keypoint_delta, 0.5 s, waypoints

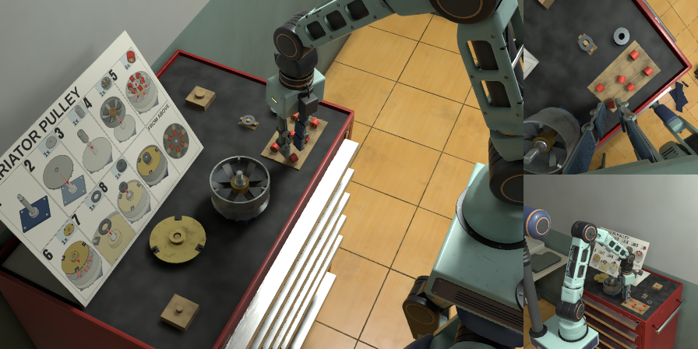R 60 1030 898, -1 100 0, 83 1 56, 24. Base. Camera 1085, 0 78 62, 100 0 0

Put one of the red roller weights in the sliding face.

R499518501501501499500501501 B500500500
